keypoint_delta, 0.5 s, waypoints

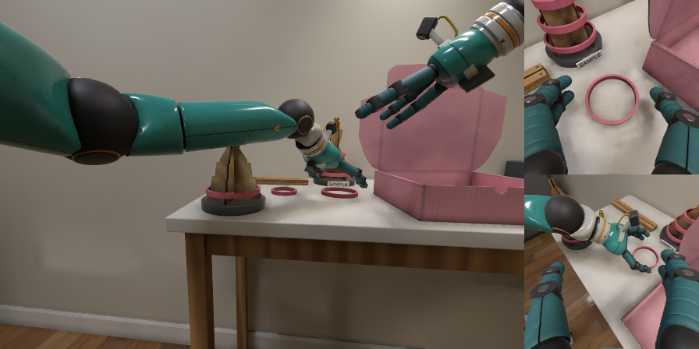R 208 -51 391, -60 57 56, 69 0 73, 126, tips 0 -75 146, 12 74 147, -12 74 146. L 195 86 547, 58 56 59, 67 9 -74, 107, tips 0 63 146, 12 -61 147, -12 -61 147. Base. Head 8 8. Camera 131, 0 14 99, 100 0 0

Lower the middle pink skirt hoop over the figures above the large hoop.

R500500500t500501500i500500500m500500500 L507530507502500500494499505t500500500i500500500m500500500 B500500500 E500500
